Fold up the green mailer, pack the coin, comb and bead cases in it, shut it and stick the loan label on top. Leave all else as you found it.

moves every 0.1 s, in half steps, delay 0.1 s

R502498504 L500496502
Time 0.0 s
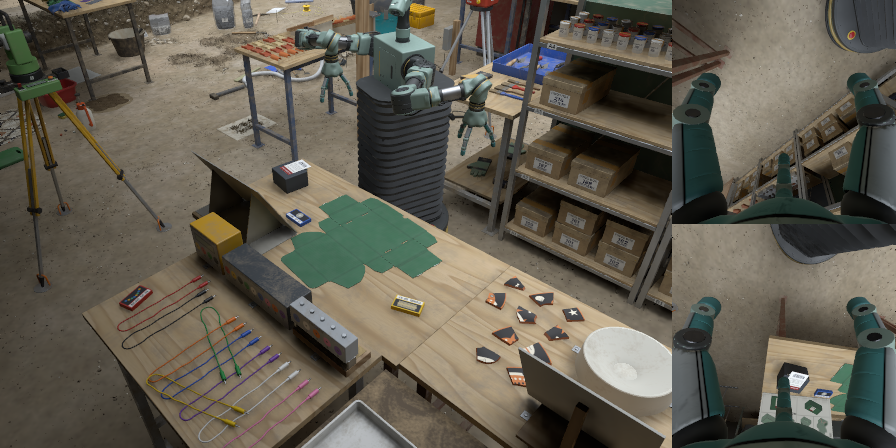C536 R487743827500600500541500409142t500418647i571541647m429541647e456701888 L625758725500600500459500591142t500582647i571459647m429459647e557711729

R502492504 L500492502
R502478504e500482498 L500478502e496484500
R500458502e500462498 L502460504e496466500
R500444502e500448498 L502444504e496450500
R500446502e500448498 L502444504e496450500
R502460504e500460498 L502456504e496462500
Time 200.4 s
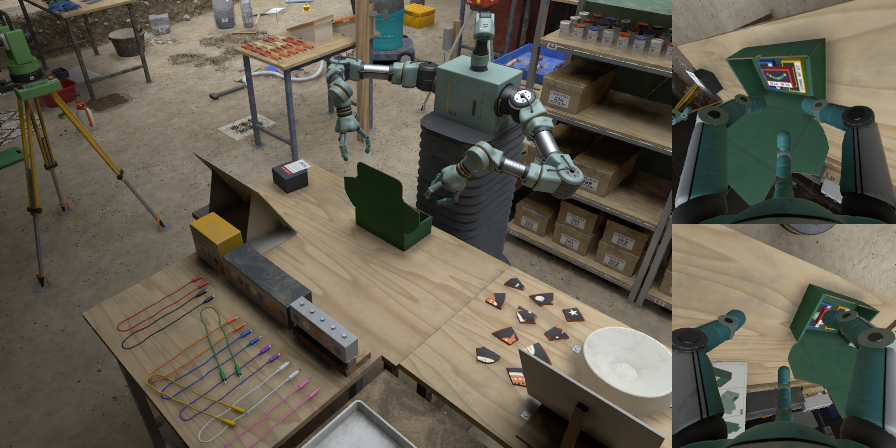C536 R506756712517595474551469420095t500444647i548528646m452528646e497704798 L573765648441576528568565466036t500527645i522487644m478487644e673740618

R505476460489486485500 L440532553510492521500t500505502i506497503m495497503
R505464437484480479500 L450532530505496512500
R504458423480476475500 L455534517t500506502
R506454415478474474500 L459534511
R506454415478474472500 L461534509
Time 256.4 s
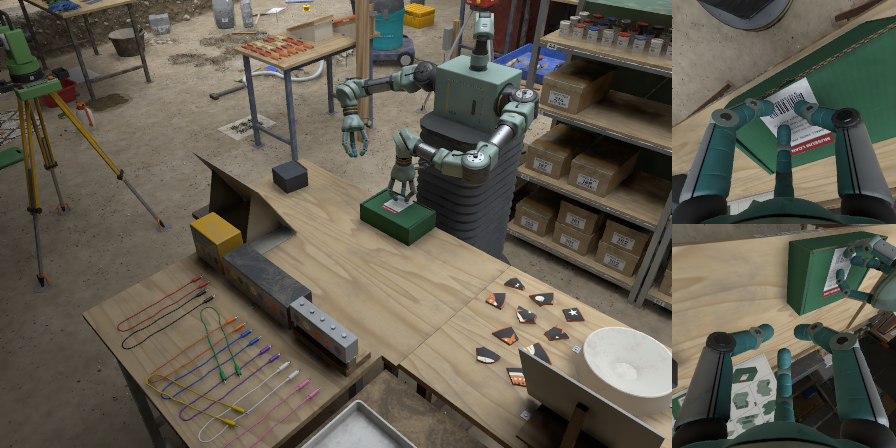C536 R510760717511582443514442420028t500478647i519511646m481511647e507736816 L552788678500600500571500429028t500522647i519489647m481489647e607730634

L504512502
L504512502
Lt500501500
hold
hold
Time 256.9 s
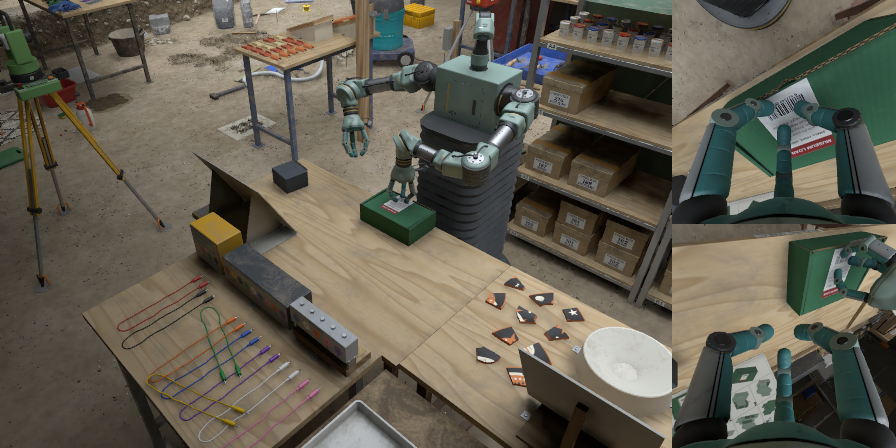C536 R510760717511582443514442420028t500478647i519511646m481511647e507736816 L552788678499600499571500429028t500522646i519489646m481490646e607731634

Lt500500501
hold
hold
Li501499500m499499502
hold
R504496498
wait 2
R504498500 Lm499498502
Li500501500
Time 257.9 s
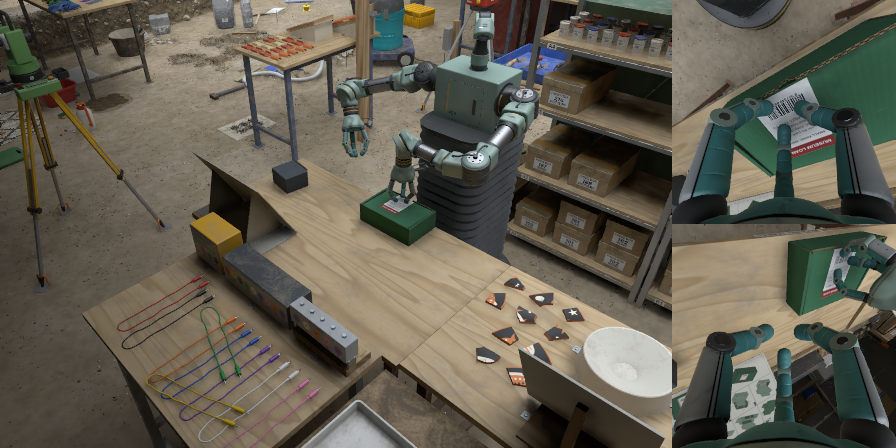C536 R511760717511582443514442420028t500478647i519511646m481511647e507736816 L552788678499600499571500429028t500522647i520489646m481490646e607730634

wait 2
L504502502
L504492502
L502480504m498497502
L498472500
L481474483m500499500
L461484461m501501499e492500507
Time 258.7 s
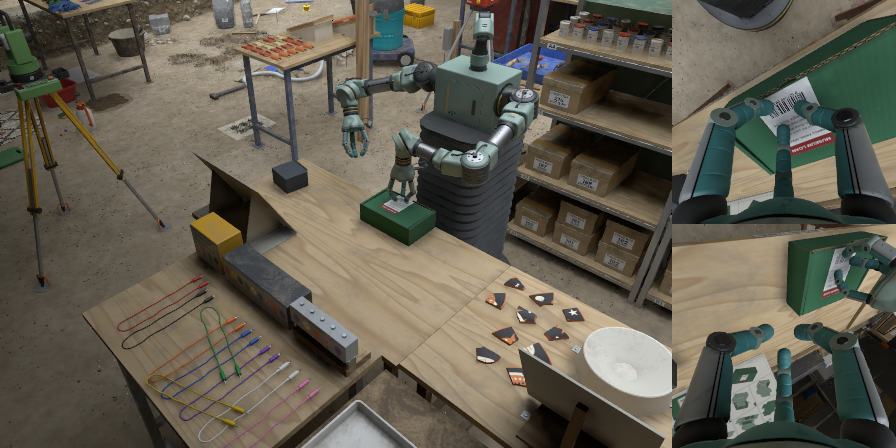C536 R510760717511582443514442420028t500478647i519511646m481511647e507736816 L552786678500600500571500429030t500522647i520489646m480487648e606727634

L461494461
L476498474
Lm500501499
hold
hold
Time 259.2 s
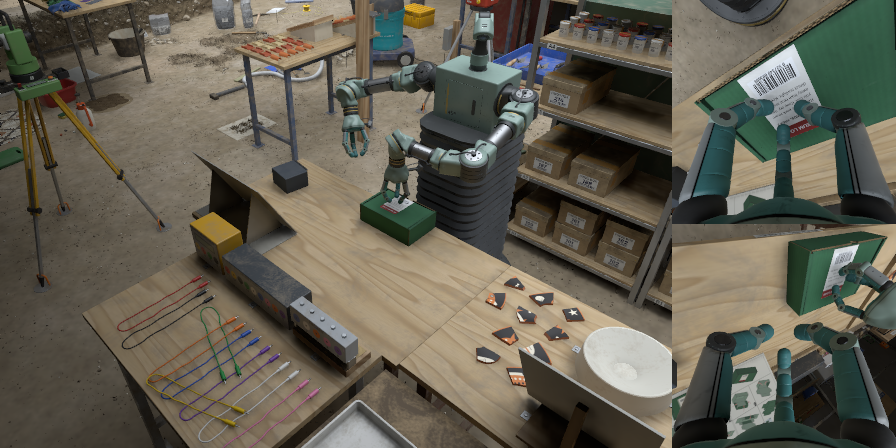C536 R510760717511582443514442420028t500478647i519511646m481511647e507736816 L546785673500600500571500429028t500522647i520489646m481489647e605728635

R504498498 L484498479
R504498496 L469500462
R504498496500500502500 L467506460
L482512477
L496516494
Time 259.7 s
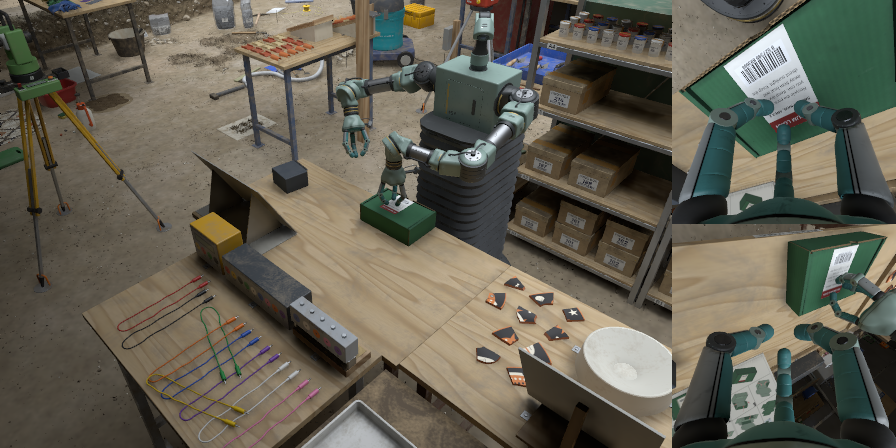C536 R510760717510582443514442420028t500478647i519511646m481511647e506736816 L541785668500600500571500429028t500522647i520489646m481489647e604729636

L502516502
L504518502
L504516500
L504516500
hold
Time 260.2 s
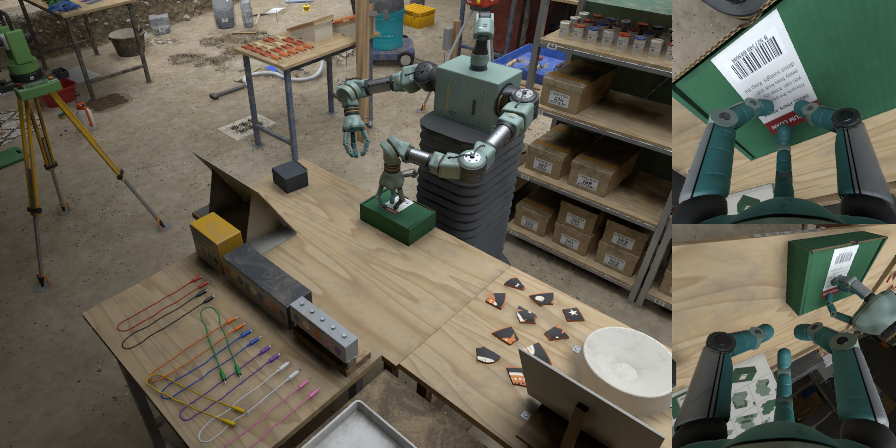C536 R511760717510582443515442420028t500478647i519511646m481511647e506736816 L541788668499600499571500429028t500522647i520489646m481489646e604731637

hold
hold
hold
L504492500m500501501
L508468495i499499500
L530440478
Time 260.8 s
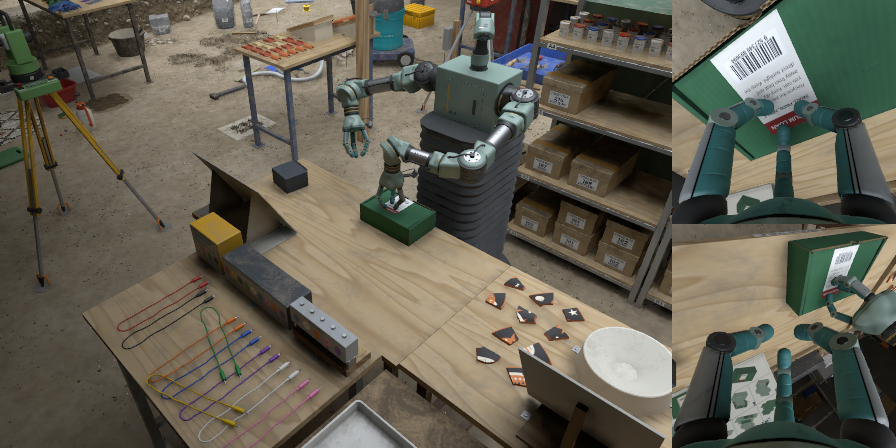C536 R510760717510582443515442420028t500478647i519511646m481511647e506736816 L541787667500600499571500429028t500522647i519489646m481489647e604730637

L557416458
L582410442e569442437
L589414435502498502500
L591434435507488510500
L590456439511478519500m500499500
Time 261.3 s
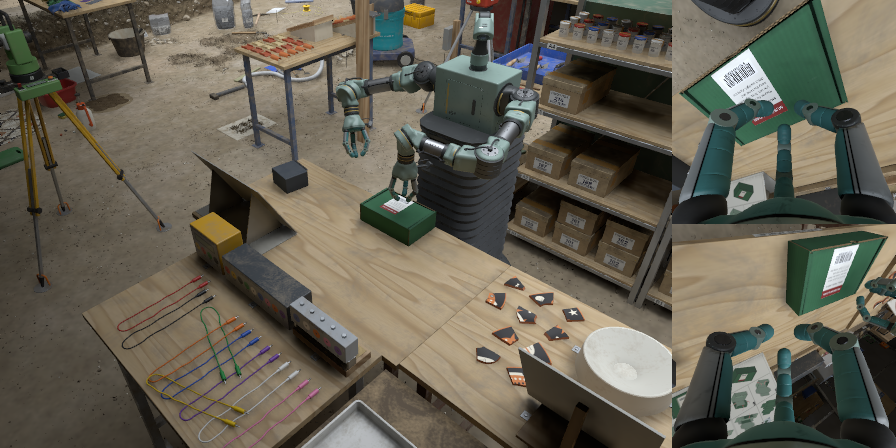C536 R511760717510582443515442420028t500478647i519511646m481511647e506736816 L555770657498600501572502430028t500522647i519488646m481490647e619718624

L592472441516470527500
L594478443516468531500e655532452
L594478443516466531500e662534464
L594480445516466531500e663536478
L594480443516466531500
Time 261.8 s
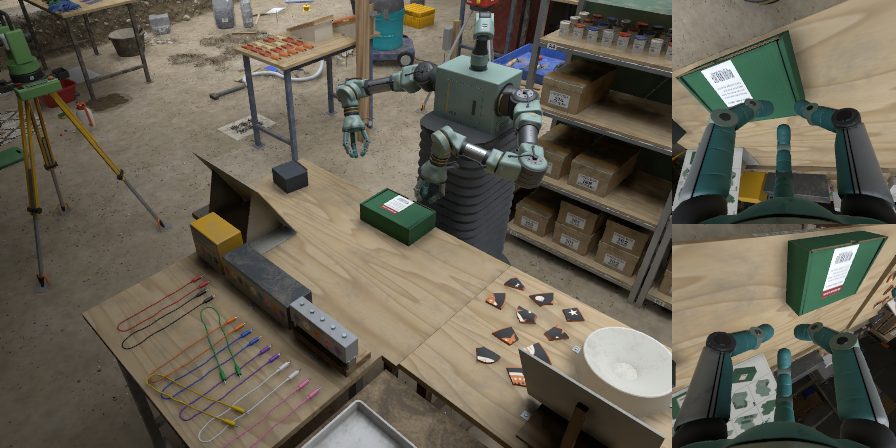C536 R511760716510582443515442420028t500478647i519511646m481511647e507736816 L573765645476597509583525450028t500522647i519488646m481489647e651723614

L594480443516466531500
L592480443516466531500
L592480445516466531500
L592480445516468531500
L586480447516470529500
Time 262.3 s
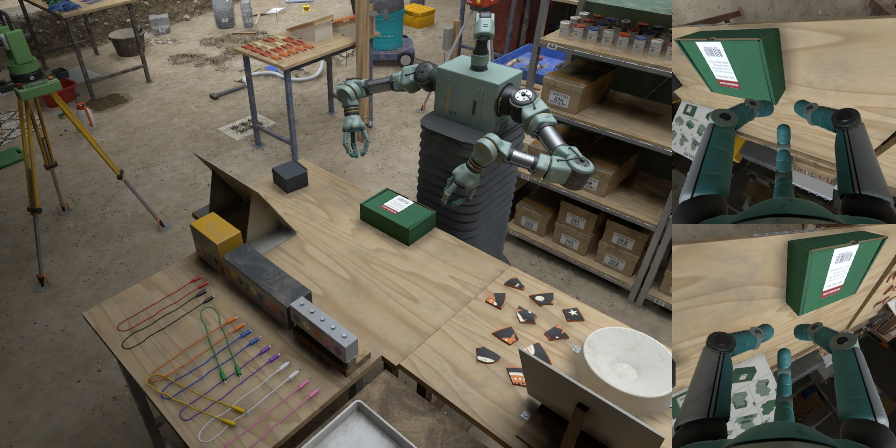C536 R511760716510582443515442420028t500478647i519511646m481511647e507736816 L592762633452587511584549475028t500522647i519488646m481489647e688725617

L561486463510478521500
L533492481
hold
hold
hold
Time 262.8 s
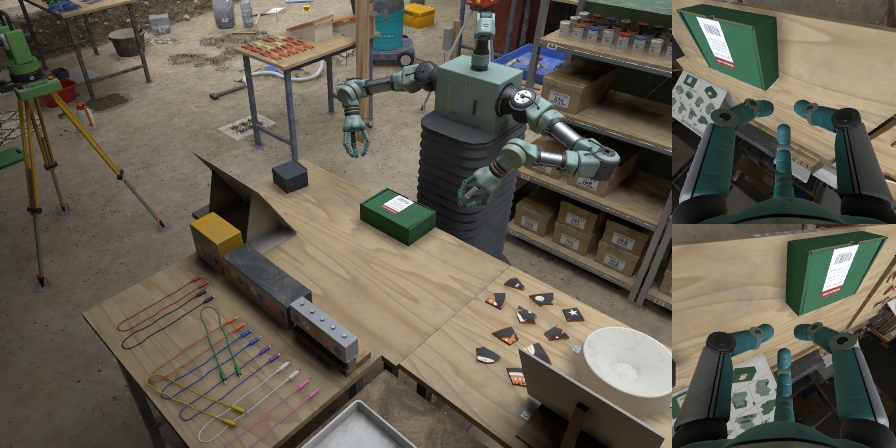C536 R511760716510582443515442420028t500478647i519511646m481511647e506736816 L599760628443582510581557485028t500522647i519488646m481489647e702722622

hold
hold
hold
hold
hold
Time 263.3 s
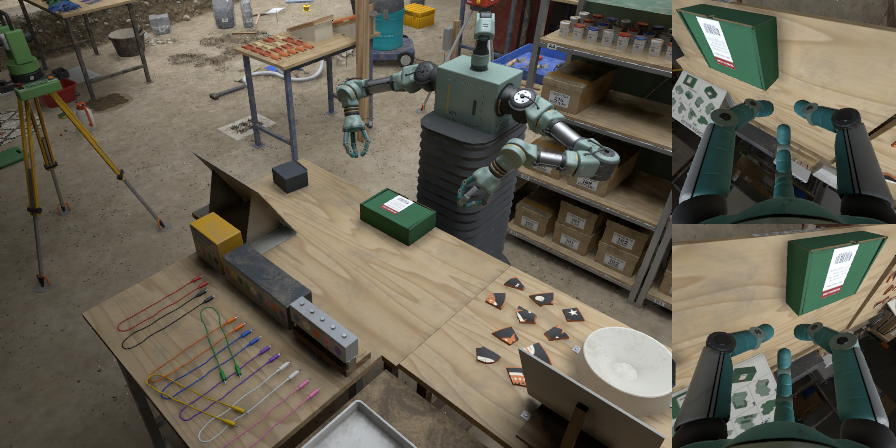C536 R511760716510582443515442420028t500478647i519511646m481511647e506736816 L599760628443582510581557485028t500522647i519488646m481489647e702722622

hold
hold
hold
hold
hold
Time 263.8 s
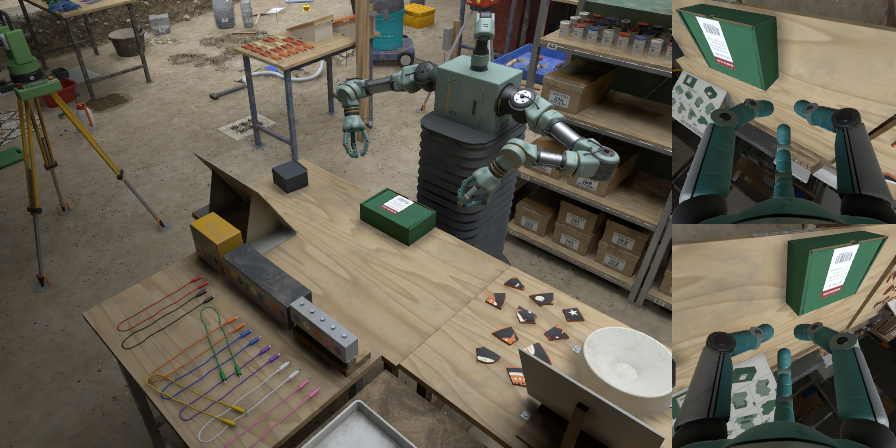C536 R511760716510582443515442420028t500478647i519511646m481511647e506736816 L599760628443582510581557485028t500522647i519488646m481489647e702722622

hold
hold
hold
hold
hold
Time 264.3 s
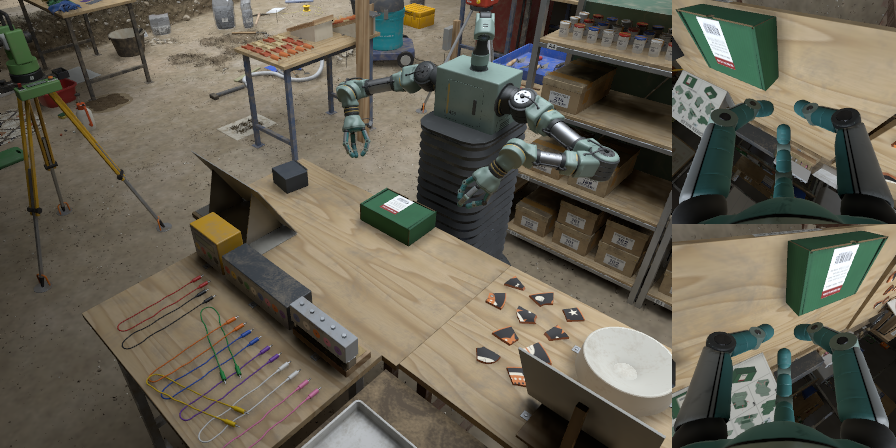C536 R511760716510582443515442420028t500478647i519511646m481511647e506736816 L599760628443582510581557485028t500522647i519488646m481489647e702722622

done
